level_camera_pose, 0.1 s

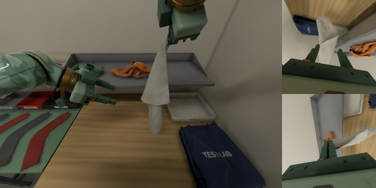R 89 52 312, 12 66 74, 17 73 -67, 4. L -108 230 271, 73 62 29, -23 -17 96, 60. Base. Head 0 40. Camera 639, 0 64 76, 100 0 0
R522513328512566574517573433004 L473558318573562529477483596060 B500500500 E500500

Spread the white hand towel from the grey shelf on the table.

R522513328512566575517573433002
